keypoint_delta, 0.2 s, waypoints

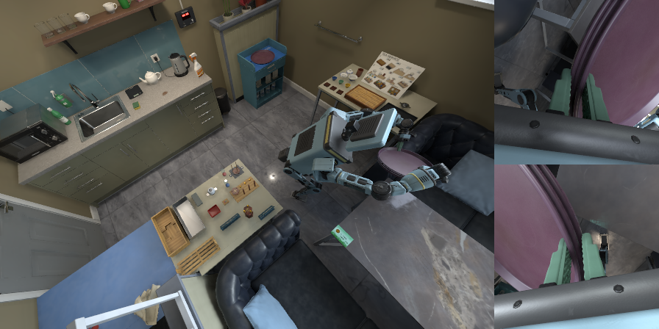R 997 1197 511, 6 98 21, -30 22 -93, 15. L 1092 1311 822, -25 62 -75, -19 -79 -59, 15. Base. Camera 2222, -9 86 50, 99 10 0

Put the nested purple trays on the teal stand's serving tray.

R500498502497502491507496519 L499497497502505505496483487 B499502501
